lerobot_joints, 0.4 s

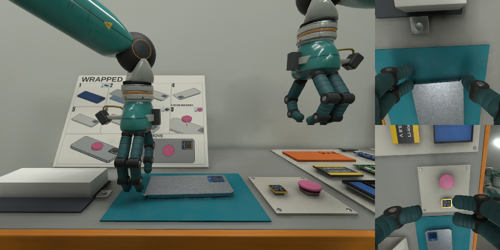R joints 97 65 -62 91 95 -99 -132, 529 -236 138, -1 0 -100, -100 -1 1, 34, tips 0 -26 129, 12 25 130, -12 25 130. L joints 122 45 -111 87 -65 63 51, 528 94 34, -1 -1 -100, 99 -10 -1, 62, tips 0 40 145, 12 -40 147, -12 -39 146. Torso joints 443. Base. Head 0 8. Camera 197 0 182, 99 0 -14, 0 -100 0
{"right_j1.pos": 97.2, "right_j2.pos": 65.3, "right_j3.pos": -61.5, "right_j4.pos": 91.3, "right_j5.pos": 95.2, "right_j6.pos": -99.4, "right_j7.pos": -131.7, "right_grip.pos": 27, "right_thumb_x.pos": 0.0, "right_thumb_y.pos": -26.3, "right_thumb_z.pos": 129.3, "right_index_x.pos": 11.5, "right_index_y.pos": 24.5, "right_index_z.pos": 130.1, "right_middle_x.pos": -11.5, "right_middle_y.pos": 24.5, "right_middle_z.pos": 130.1, "left_j1.pos": 122.5, "left_j2.pos": 44.6, "left_j3.pos": -111.5, "left_j4.pos": 87.0, "left_j5.pos": -65.4, "left_j6.pos": 63.0, "left_j7.pos": 51.1, "left_grip.pos": 49, "left_thumb_x.pos": 0.0, "left_thumb_y.pos": 40.2, "left_thumb_z.pos": 145.5, "left_index_x.pos": 11.5, "left_index_y.pos": -39.6, "left_index_z.pos": 146.7, "left_middle_x.pos": -11.5, "left_middle_y.pos": -38.9, "left_middle_z.pos": 146.4, "t1.pos": 442.5, "forward.pos": 0.0, "left.pos": 0.0, "turn_left.pos": 0.0, "pan.pos": -0.1, "tilt.pos": 8.1}

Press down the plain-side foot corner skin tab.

{"right_j1.pos": 97.2, "right_j2.pos": 65.3, "right_j3.pos": -61.5, "right_j4.pos": 91.3, "right_j5.pos": 95.2, "right_j6.pos": -99.4, "right_j7.pos": -131.8, "right_grip.pos": 27, "right_thumb_x.pos": 0.0, "right_thumb_y.pos": -26.4, "right_thumb_z.pos": 129.3, "right_index_x.pos": 11.5, "right_index_y.pos": 24.9, "right_index_z.pos": 130.1, "right_middle_x.pos": -11.5, "right_middle_y.pos": 24.9, "right_middle_z.pos": 130.1, "left_j1.pos": 121.6, "left_j2.pos": 43.5, "left_j3.pos": -111.8, "left_j4.pos": 86.4, "left_j5.pos": -65.8, "left_j6.pos": 62.5, "left_j7.pos": 51.6, "left_grip.pos": 50, "left_thumb_x.pos": 0.0, "left_thumb_y.pos": 40.0, "left_thumb_z.pos": 145.5, "left_index_x.pos": 11.5, "left_index_y.pos": -39.9, "left_index_z.pos": 146.8, "left_middle_x.pos": -11.5, "left_middle_y.pos": -39.6, "left_middle_z.pos": 146.5, "t1.pos": 442.5, "forward.pos": 0.1, "left.pos": 0.0, "turn_left.pos": 0.0, "pan.pos": -0.1, "tilt.pos": 8.1}
